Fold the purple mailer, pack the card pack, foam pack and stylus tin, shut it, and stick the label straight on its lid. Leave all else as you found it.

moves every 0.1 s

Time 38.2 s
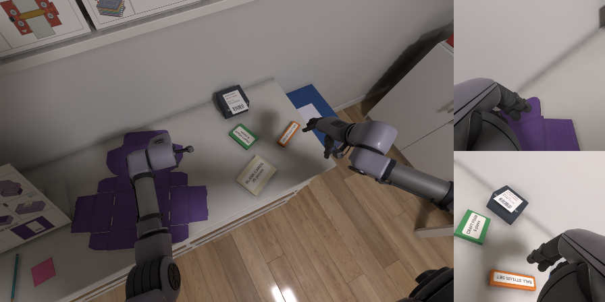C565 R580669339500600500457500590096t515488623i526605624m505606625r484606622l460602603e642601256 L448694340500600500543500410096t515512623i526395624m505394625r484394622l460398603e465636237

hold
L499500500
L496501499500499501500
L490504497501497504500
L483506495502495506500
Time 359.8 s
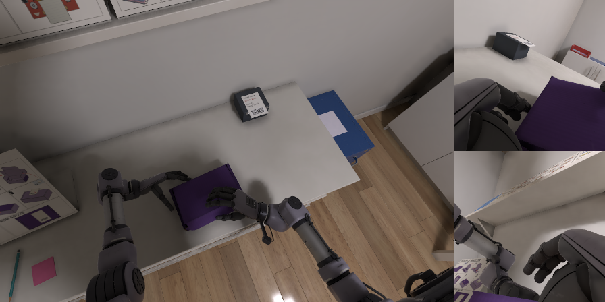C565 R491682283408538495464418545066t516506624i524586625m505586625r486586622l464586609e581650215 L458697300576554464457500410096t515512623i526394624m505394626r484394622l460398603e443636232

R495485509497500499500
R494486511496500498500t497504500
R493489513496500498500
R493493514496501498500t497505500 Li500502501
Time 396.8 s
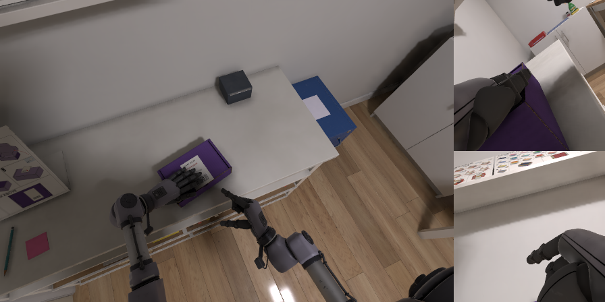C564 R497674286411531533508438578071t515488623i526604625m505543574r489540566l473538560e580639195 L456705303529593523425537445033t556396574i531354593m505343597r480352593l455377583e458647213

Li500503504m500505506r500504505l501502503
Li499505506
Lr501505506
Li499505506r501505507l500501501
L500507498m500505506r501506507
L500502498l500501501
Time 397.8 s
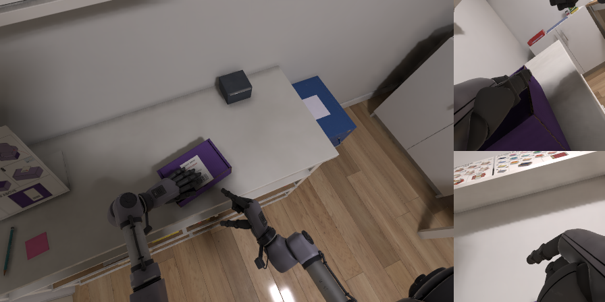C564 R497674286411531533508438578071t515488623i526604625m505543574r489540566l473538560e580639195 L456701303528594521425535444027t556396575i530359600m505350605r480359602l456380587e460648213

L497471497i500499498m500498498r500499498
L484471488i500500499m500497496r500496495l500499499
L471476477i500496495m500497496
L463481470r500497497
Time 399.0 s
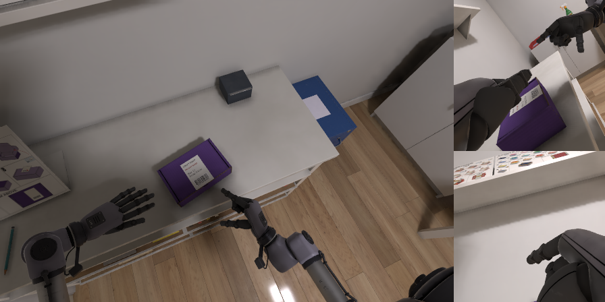C564 R497674286411531533508438578071t515488623i526604625m505543574r489540566l473538560e581639195 L424678277527594520424534444028t556396575i530360601m505347602r480355597l456378585e427644185

Li500501500
Li500497496
hold
hold
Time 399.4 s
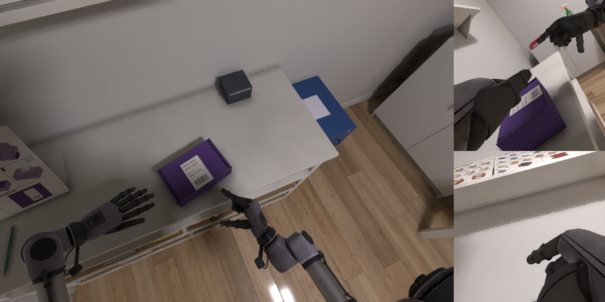C564 R497674286411531533508438578071t515488623i526604625m505543574r489540566l473538560e580639195 L424678277527594520424534444028t556396575i530360601m505347602r480355597l456378585e427644185

hold
Li500501500
Li500497496
hold
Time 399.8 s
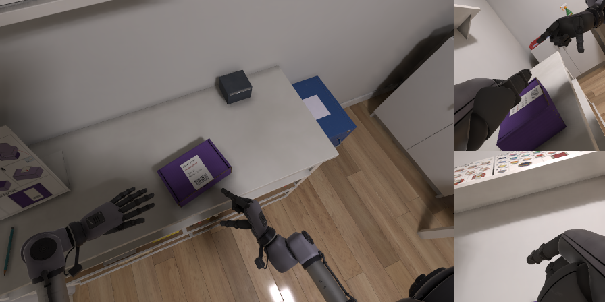C564 R497674286411531533508438578071t515488623i526604625m505543574r489540566l473538560e580639195 L424678277527594520424534444028t556396575i530361602m505347602r480355597l456378585e427644185

hold
hold
hold
Li500501500
Li500497496
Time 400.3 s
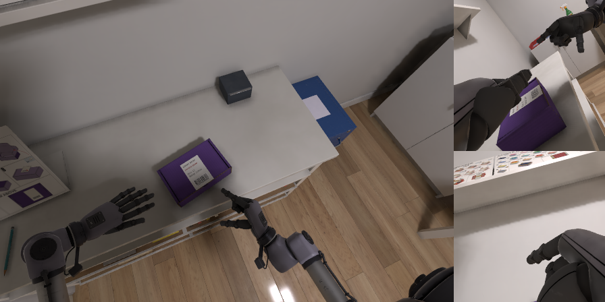C564 R497674286411531533508438578071t515488623i526604625m505543574r489540566l473538560e580639195 L424678277527594520424534444028t556396575i530360601m505347602r480355597l456378585e427644185

hold
hold
hold
Li500501500
Li500497496
hold
hold
hold
Li500501500
Li500497497
hold
hold
Li500500499
Li500500499
Li500500499
Li500497496
done
